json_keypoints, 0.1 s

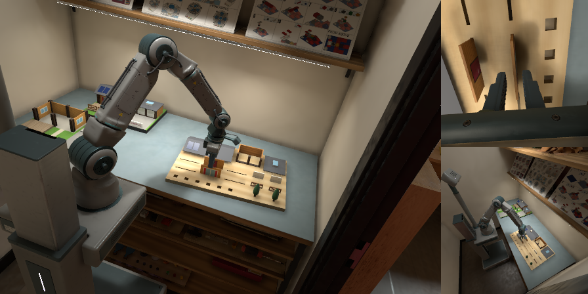R 431 -291 85, 1 1 -100, -100 -10 -1, 21. Base. Camera -572 -520 854, 82 17 -55, 29 -94 15
{"arm": {"points": [430.2, -291.6, 205.0, 451.3, -288.7, 85.1, 410.5, -292.6, 84.8]}, "base": [0.0, 0.0, 0.000]}

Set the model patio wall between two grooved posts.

{"arm": {"points": [430.3, -291.6, 195.9, 451.3, -288.7, 76.0, 410.5, -292.6, 75.8]}, "base": [-0.1, 0.0, 0.000]}
